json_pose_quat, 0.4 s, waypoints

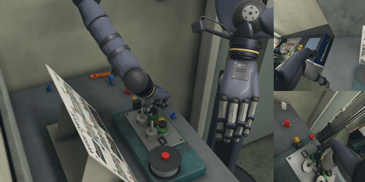R 227 -292 974, 0 0 -100, -89 46 0, 20, tips 10 29 123, 24 64 125, 6 64 124, -10 41 57, -22 41 52. L 503 -77 1239, 0 0 -100, -100 0 0, 96, tips 15 12 123, 21 -106 124, 4 -106 125, -13 -107 122, -28 -104 102. Camera 1074 -126 1739, -76 -20 -62, -26 97 0
{"right": {"position": [0.227, -0.292, 0.974], "rotation": [0.001, 0.521, -0.853, -0.001], "gripper": 0.020, "thumb": [0.010, 0.029, 0.123], "index": [0.024, 0.064, 0.125], "middle": [0.006, 0.064, 0.124], "ring": [-0.010, 0.041, 0.057], "little": [-0.022, 0.041, 0.052]}, "left": {"position": [0.503, -0.077, 1.239], "rotation": [0.000, 0.707, -0.707, 0.000], "gripper": 0.096, "thumb": [0.015, 0.012, 0.123], "index": [0.021, -0.106, 0.124], "middle": [0.004, -0.106, 0.125], "ring": [-0.013, -0.107, 0.122], "little": [-0.028, -0.104, 0.102]}}

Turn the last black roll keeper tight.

{"right": {"position": [0.225, -0.293, 0.974], "rotation": [0.001, 0.596, -0.803, -0.002], "gripper": 0.026, "thumb": [0.010, 0.027, 0.123], "index": [0.024, 0.067, 0.125], "middle": [0.006, 0.067, 0.124], "ring": [-0.010, 0.041, 0.058], "little": [-0.021, 0.041, 0.053]}, "left": {"position": [0.503, -0.078, 1.239]}}
